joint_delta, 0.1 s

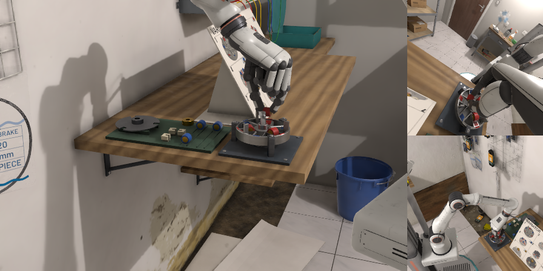R joints -3 29 87 -54 123 121, 535 -41 100, -1 0 -100, -93 -37 0, 4, tips 21 48 176, 23 82 178, 10 64 89, -15 60 79, -31 60 72. Torso joints 491. Base. Camera -137 880 473, 65 -67 -37, -72 -69 -1

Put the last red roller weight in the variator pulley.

R499508509515473517496t501511497i501489497m500500500r500500500l501500500 B500500500
